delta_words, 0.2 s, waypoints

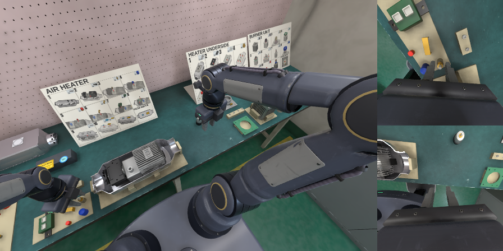R 80 479 358, 0 100 0, 78 0 62, 30. L -424 631 115, 0 100 0, 1 0 100, 25. Base. Head -29 53. Camera 672, 0 80 60, 100 0 0

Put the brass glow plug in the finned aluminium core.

R right 1 tipaway 0 L right 1 down 1 tipaway 0 B500499500
